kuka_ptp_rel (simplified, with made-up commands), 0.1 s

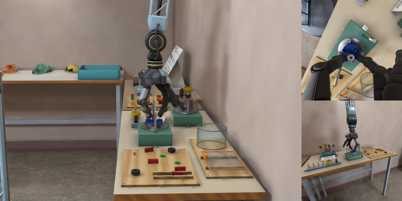R joints 12 73 0 113 2 -6 -31, 534 -100 104, 0 0 -100, 96 28 0, 30, tips 0 -28 176, 30 123 158, 0 25 178, -30 121 160. Torso joints 911. Camera 5 -1648 484, 31 93 -20, 95 -31 0

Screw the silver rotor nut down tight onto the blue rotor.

PTP_REL {A1 -0.55, A2 0.06, A3 -0.62, A4 -0.01, A5 -5.76, A6 -0.14, A7 -5.17}
GRIP(29.4)
SET_ring({ring_x 0.0, ring_y 1.7, ring_z -0.9})
